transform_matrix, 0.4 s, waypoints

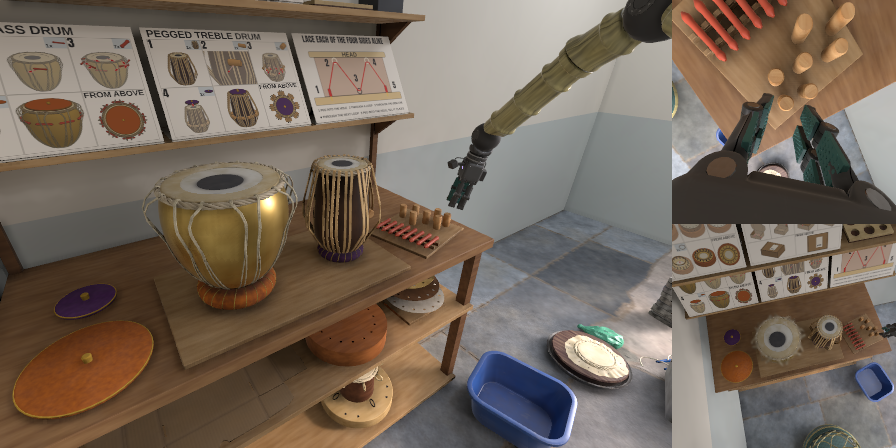R 830 -643 115, 20 11 -97, 59 -81 3, 38. Base. Camera 347 424 581, 63 -62 -46, -70 -72 1
matrix: 0.781 0.591 0.202 0.830 0.582 -0.806 0.108 -0.643 0.227 0.033 -0.973 0.115; gripper: 0.038
base: 0.000 0.000 0.000

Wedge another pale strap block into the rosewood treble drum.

matrix: 0.805 0.569 0.170 0.829 0.557 -0.823 0.117 -0.649 0.206 0.001 -0.979 0.114
